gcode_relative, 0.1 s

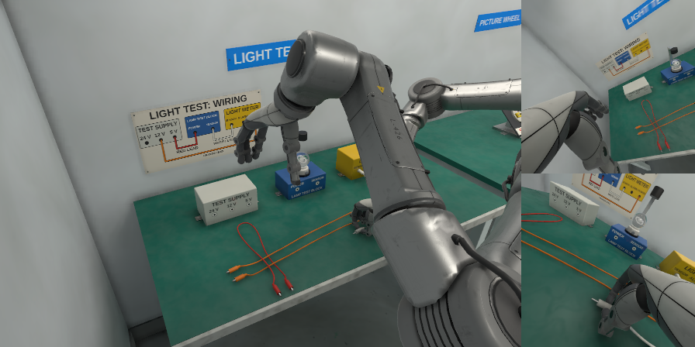R 483 73 3, 4 14 -99, 97 -23 0, 0, tips 18 39 123, 19 65 124, 7 47 80, -11 44 71. L 448 505 453, 0 0 -100, -100 0 0, 104, tips 9 10 133, 25 -112 135, 7 -113 135, -11 -113 131. Base. Camera 45 898 777, 64 -57 -52, -68 -73 -4

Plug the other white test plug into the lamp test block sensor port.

T1 G91 G1 X0.0 Y0.0 Z0.0 A0.0 B0.0 C0.0 S0.0
T1 M100 (thumb) 0.2 2.8 -1.9
T1 M100 (index) 0.9 -3.1 -2.4
